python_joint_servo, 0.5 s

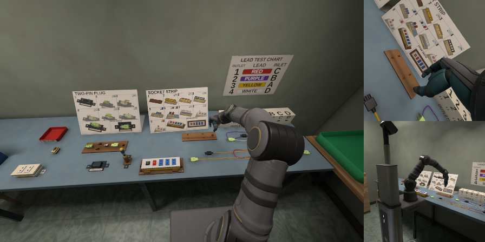R joints 29 28 17 97 26 27 -55, 569 -67 152, 0 0 -100, 95 31 0, 17, tips 12 19 104, 13 60 106, 5 37 62. Torso joints 527. Base. Camera 23 153 725, 73 -5 -68, -7 -100 0
arm.servo_j([0.501, 0.491, 0.292, 1.685, 0.461, 0.476, -0.951])
arm.gripper.move(0.017)
arm.move_thumb(0.012, 0.019, 0.104)
arm.move_index(0.013, 0.060, 0.106)
arm.move_middle(0.005, 0.037, 0.062)
torso.move(0.527)
base.move(0.000, 0.000, 0.000)

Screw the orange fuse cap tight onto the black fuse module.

arm.servo_j([0.618, 0.756, 0.300, 1.371, 0.440, 0.625, -1.130])
arm.gripper.move(0.018)
arm.move_thumb(0.012, 0.018, 0.104)
